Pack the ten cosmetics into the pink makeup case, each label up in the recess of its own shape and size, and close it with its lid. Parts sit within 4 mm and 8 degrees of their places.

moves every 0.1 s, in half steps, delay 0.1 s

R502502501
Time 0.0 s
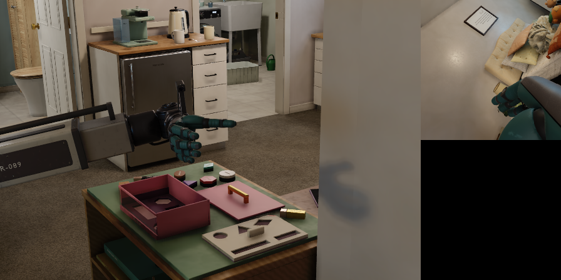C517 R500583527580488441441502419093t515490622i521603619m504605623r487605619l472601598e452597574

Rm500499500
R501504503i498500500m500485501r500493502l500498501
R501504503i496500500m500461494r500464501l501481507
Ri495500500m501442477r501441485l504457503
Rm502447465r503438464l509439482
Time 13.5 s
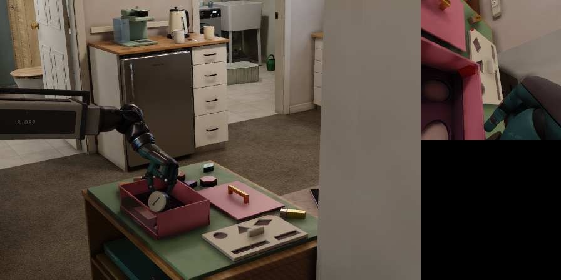C517 R464657627492591460597499477006t515524620i516559621m507533570r492529564l483531556e420606636

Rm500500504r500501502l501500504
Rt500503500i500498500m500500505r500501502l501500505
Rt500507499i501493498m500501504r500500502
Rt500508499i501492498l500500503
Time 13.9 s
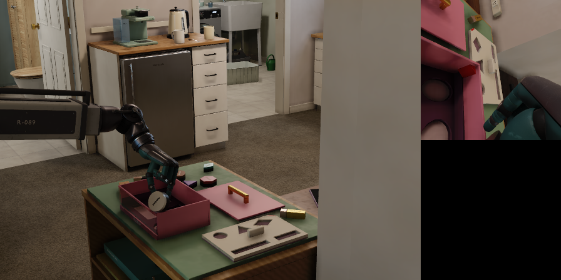C517 R464657627492591460597499478006t516524621i516560622m507533574r492530567l483531559e420607636

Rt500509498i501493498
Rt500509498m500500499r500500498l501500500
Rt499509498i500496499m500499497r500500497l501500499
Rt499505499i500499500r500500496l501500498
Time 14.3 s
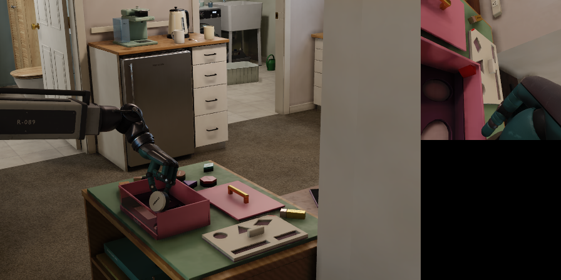C517 R464657627492591460597499478000t517529620i518552620m507533575r492529568l483531560e420606637

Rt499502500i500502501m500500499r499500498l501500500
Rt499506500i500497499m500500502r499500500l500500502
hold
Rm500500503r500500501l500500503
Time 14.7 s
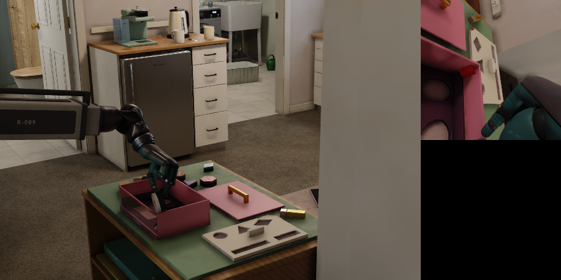C517 R464657627492591460597499478000t516534620i518550619m507533574r492529567l483531560e420607636

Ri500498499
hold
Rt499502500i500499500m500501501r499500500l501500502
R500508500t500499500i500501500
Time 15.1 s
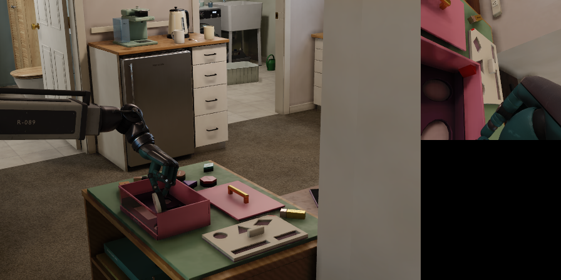C517 R464657627492591460597499478000t516536620i518549619m507533576r492529569l482531561e420607636

R499512502m500501501
R497518503t500503499i501497499m500500501r500501500l501501502
R495522502l501501501
R495522502t500508499i501493498m500499500r500500499
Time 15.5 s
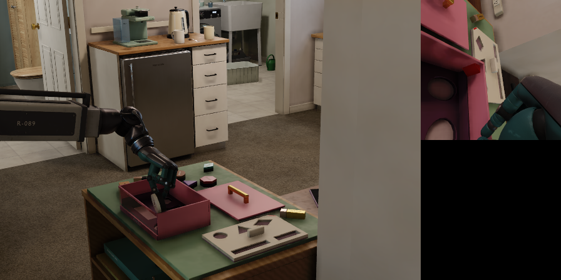C517 R463660628492591460597499478000t516536620i518549619m507534578r492530570l483531562e419608637

R496522500t499504500i500497499m500500498r500500497l501500499
R496522500t499503500m500500499r500500498l501500500
R496520500r500500499l501500501
R497520501t499505499i501497499m500500501
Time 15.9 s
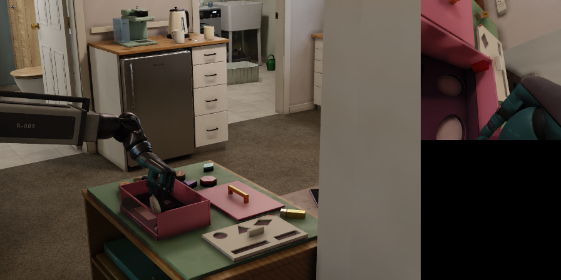C517 R461664628492591460597499478000t516537621i518548619m507533576r492530569l483531562e418611637

R497522501
R499522502m500500501
R499524502i500496499
R499524502i500499500m500500501r499500500
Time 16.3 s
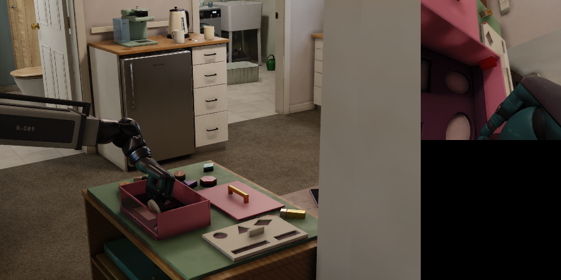C517 R461668628492591460597498478000t516538622i519549619m507533577r492530570l483531562e418615637

R499524502
R499524502i500499500
R499522504i501495498r500500499l501500501
R498522506
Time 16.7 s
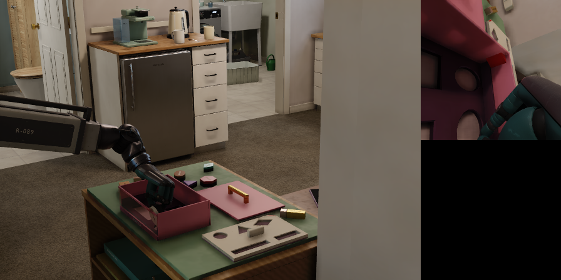C517 R460672629492591460597498478000t516538622i518550619m507533578r491530570l483531562e417619638

R498520506i500498499r500500499
R497516507
R499510508
R499506508
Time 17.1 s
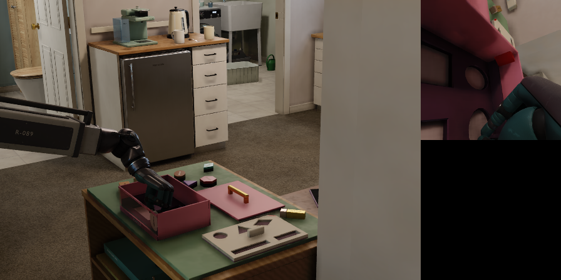C517 R459676630492591460597498478000t515539621i518550619m507533578r492530570l483531563e417622639

R498504510t500505498i500497499
R498502512t501507497i501495498m500500498r500500497l501500499
R495502513m500499496r500499496l501500498
R494498517t501508497i501493497m500499496l501500497
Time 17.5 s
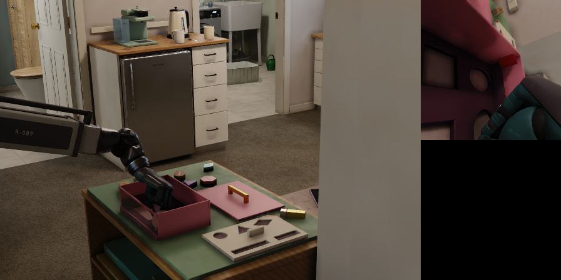C517 R459676632492591460597498478000t515540621i518549619m507533577r492530570l483531562e416622641

R491494518t501509497i501492497m500499496r500499496l501500497
R492494514t501511496i501491496m500500496r500500496l501500497
R496498511i502491497r500500496
R500500506m500500497
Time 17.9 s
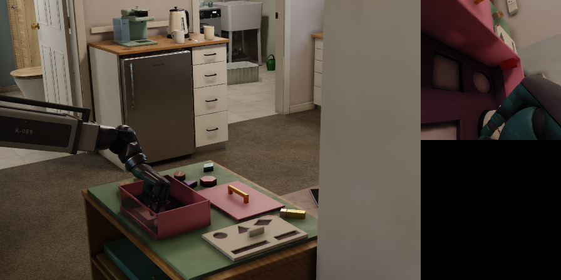C517 R457674635492591460597498478000t514539621i518549619m507533572r492529566l483530558e415621643

Rt502507497i501495498m500499497r500500497l500501498
Rt501502499i499500499m501500500r499500499l501500501
Rm500501504r499501502l501500504
R502502501m500501506r499501504l501500506
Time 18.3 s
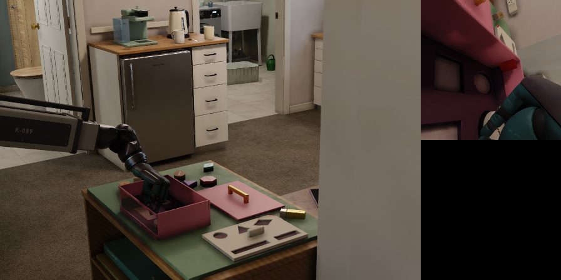C517 R457674636492591460597499478000t515538621i518549619m507532570r492529564l483531557e415620644

R502492501m500501506r500501504
R503476503t501503499i501500499
R508448512503500499500t500497500i499506501m500501505r500500503l500500502
R513426527505498498500t500486501i498519504m499502507r499500503l500501505
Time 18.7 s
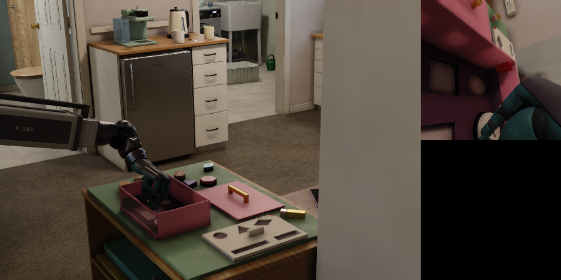C517 R457670637492591460597499478000t515538621i518550619m507533576r492530569l483531561e415618644

R522436555511496498500t500479501i497526504m499503508r499502505
R530458584520496497500t500481500i498522502m499502507r499502505
R537482604526494495500t500489500r500501503l500501502
R540496614528492494500r500500502l500501502
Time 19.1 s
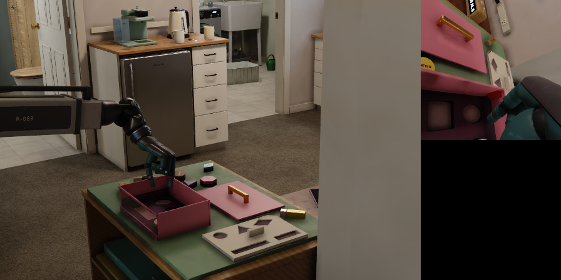C517 R462657651495595470598499480021t515519622i515576623m506536585r491531575l482531566e418606650

R542502619530492494500r500500502l500501502
R544504621532492495500r500500502l500501504
R543506623532492495500l500500502
R542510621532492495500l500500502
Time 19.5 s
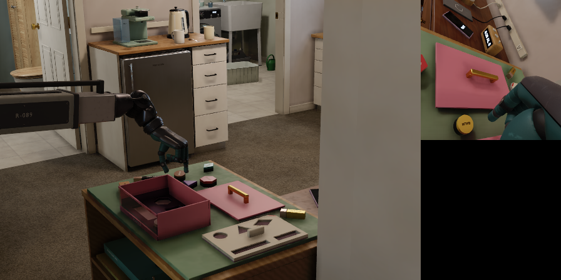C517 R471657678500600491599498485025t514517622i515578623m506536586r491531578l482533569e424605664

R542516619532492495500
R542524621531492497500l500500501
R541530623531492497500l500500501
R542534621531492497500
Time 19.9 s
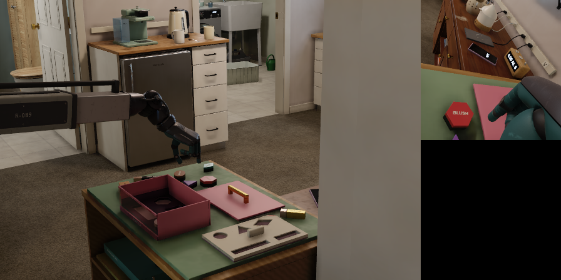C517 R480660705503599513600499491025t514517622i515578623m506536586r491531578l482532570e432608678

R542536619533492498500
R543534617533492498500
R539532607529492498500
R532528589524494498500
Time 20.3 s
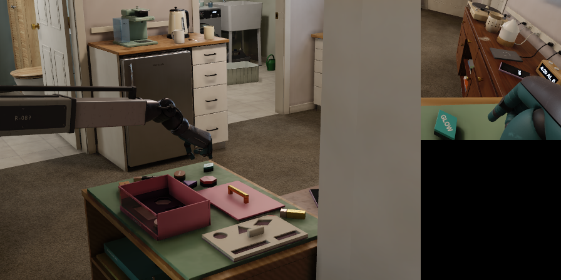C517 R489667731503594535600498496025t514517622i515578623m506536587r491531578l482532570e442616692

R522520560518496498500
R512512530511498498500
R505508510
hold
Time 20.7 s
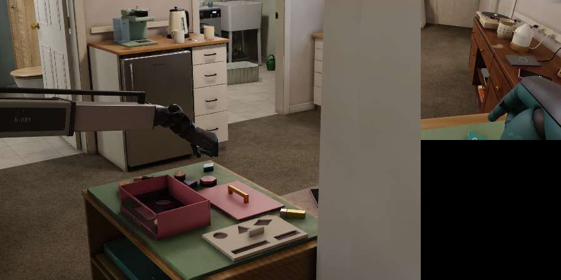C517 R493669743503589545600498498025t514517622i515578623m506536587r491531578l482532570e447622700

hold
hold
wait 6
R502516501
R502532501t501502500i500506500
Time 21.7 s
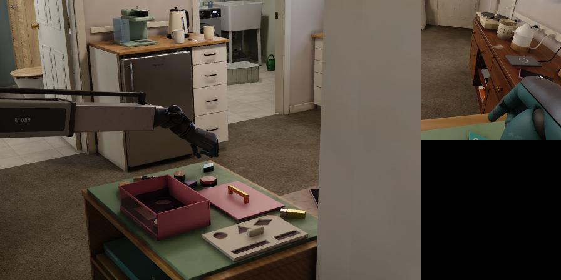C517 R493670743503589545600497498025t514517622i515578623m506536587r491531578l482532570e447623700

R502540501t501503500i500503500
R502536501t501504500i500500499
R502530501t500507500i500494500
R503522499t500509500i500492500
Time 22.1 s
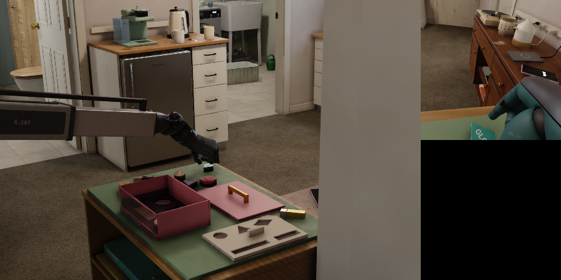C517 R493677743503589545600497498024t515519622i515580623m506536587r491531578l482532570e447629700

Rt500504500i500490500
Rt500503500i500495500
R500502500t500503500i500495500
Rt500504499i500496500
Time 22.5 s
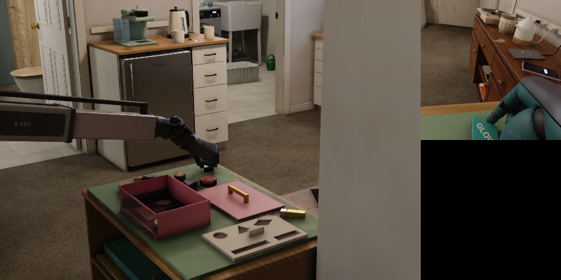C517 R493679743503589545600497498013t515525622i515571623m506536586r491531578l482532570e448631700

Rt501508498i501491499m500499497r500499497l501500498
Rt501512496i501486498m501498496r500499496l502499496
R503500499m501498496r500499496
R503492499t501514496i502485498m501498496r500499496l502499496
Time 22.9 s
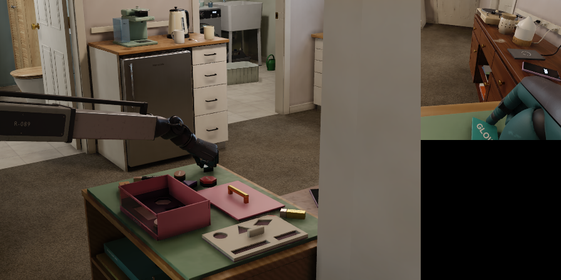C517 R493679743503589545600497498011t515526622i515570623m506535584r491531576l483532567e447631700

R501478498m500498496r500499496l501499496
R504452491t501513496m500499496r500499496
R509432478500502500500i501487498m500499496r500499496l501499496
R519438451500506500500i501488498m500499496r500499496l501500496
